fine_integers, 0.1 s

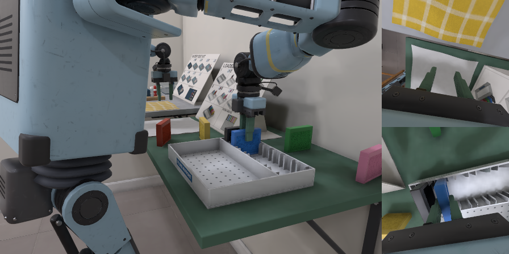R 375 -212 69, 0 1 -100, -41 -91 -1, 19. L 490 311 113, 0 -1 -100, 91 -42 0, 44. Base. Camera -276 -643 308, 67 69 -27, 71 -70 -1
37546,-21161,6851,-30656,6543,25,1922,48986,31149,11346,26405,16919,-63,4365,0,0,0

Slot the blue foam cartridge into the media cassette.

37474,-21231,6452,-30655,6549,5,26,48990,31147,11363,26403,16917,-63,4365,-4,-2,0
